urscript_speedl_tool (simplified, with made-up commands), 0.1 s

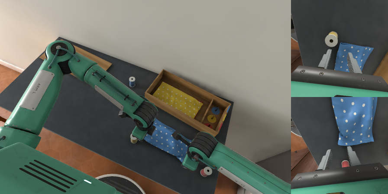R 214 789 173, 0 100 1, 49 0 87, 44. L 28 788 285, 1 100 2, 50 -2 86, 44. Base. Camera 1706, 4 85 52, 100 -5 0

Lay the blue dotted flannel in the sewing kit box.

right: speedl(in_tool([0.022, 0.008, 0.134, -0.06, 0.00, 0.00]), a=5)
right: rq_move(154)
left: speedl(in_tool([-0.003, 0.003, 0.136, 0.00, 0.00, 0.00]), a=5)
left: rq_move(153)
set_base([0.000, 0.000, 0.00])
